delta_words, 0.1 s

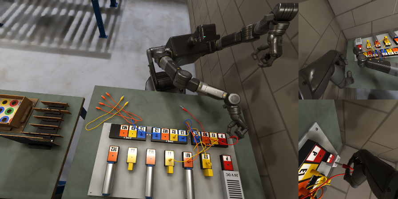R 536 776 186, -45 41 -79, 88 2 -48, 1, tips 17 35 106, 19 56 108, 7 45 62, -10 43 56, -22 42 51. L 572 497 496, -25 96 -8, -31 0 95, 12, tips 17 -28 106, 17 -66 108, 6 -43 74, -10 -41 66, -21 -39 59. Base. Camera 1742, 7 88 47, 100 -8 0

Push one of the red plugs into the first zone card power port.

R right 1 down 12 near 6 tipnear 1 tipleft 1 close 1t503522486i505478483m500500500r500500500l500500500 L right 0 open 1t501501500i500500500m500500499r500500499l500500499 B500500500
